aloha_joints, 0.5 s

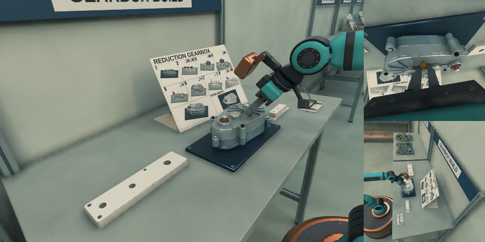R joints -5 -35 132 0 43 0, 445 32 109, 64 5 -77, -8 100 0, 16. Camera 181 633 382, 62 -66 -42, -75 -65 -8
[-0.083, -0.619, 2.309, 0.000, 0.752, -0.001, 0.14]

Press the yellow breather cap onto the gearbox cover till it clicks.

[-0.082, -0.617, 2.326, 0.001, 0.733, -0.003, 0.00]
